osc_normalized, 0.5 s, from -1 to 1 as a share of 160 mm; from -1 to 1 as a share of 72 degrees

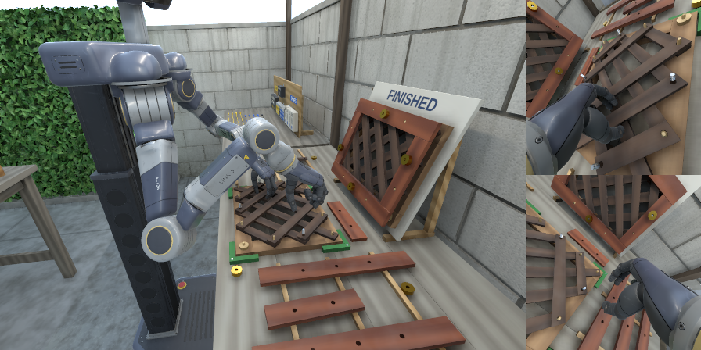R 441 -287 173, 1 0 -100, 99 17 1, 41, tips 14 19 124, 24 74 126, 6 75 125, -10 40 66, -22 40 59. L 364 19 44, -3 0 -100, -70 71 2, 42, tips 15 -19 125, 24 -77 125, 7 -76 125, -10 -40 66, -21 -39 59. Base. Camera 273 -841 536, 10 90 -43, 99 -13 -4

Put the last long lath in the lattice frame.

[0.000, 0.000, 0.000, 0.000, 0.000, 0.000, 0.15, 0.000, 0.000, 0.000, 0.000, 0.000, 0.000, 0.000, 0.000, 0.000, 0.000, 0.000, 0.000, 0.000, 0.000, 0.000, 0.046, 0.228, 0.350, 0.006, -0.003, 0.184, 0.16, 0.000, 0.000, 0.000, 0.000, 0.000, 0.000, -0.001, 0.013, -0.001, 0.000, 0.000, 0.000, 0.000, 0.000, 0.000, 0.000, 0.000, 0.000]
